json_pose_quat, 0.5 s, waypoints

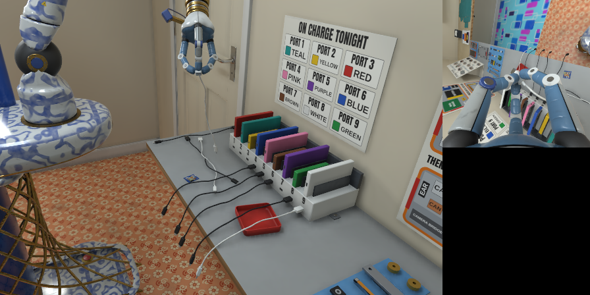R 413 -265 1149, -27 -66 -70, 26 65 -71, 6, tips 0 -3 144, 14 7 146, -13 6 146. Base. Camera 78 -1019 1367, 42 77 -47, 89 -46 4
{"arm": {"position": [0.413, -0.265, 1.149], "rotation": [0.075, -0.177, -0.906, 0.377], "gripper": 0.006, "thumb": [0.000, -0.003, 0.144], "index": [0.014, 0.007, 0.146], "middle": [-0.013, 0.006, 0.146]}, "base": [0.000, 0.000, 0.000]}

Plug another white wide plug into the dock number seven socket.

{"arm": {"position": [0.349, -0.372, 1.149], "rotation": [0.040, -0.089, -0.919, 0.382], "gripper": 0.000, "thumb": [0.000, -0.002, 0.143], "index": [0.005, 0.005, 0.141], "middle": [-0.005, 0.004, 0.142]}}
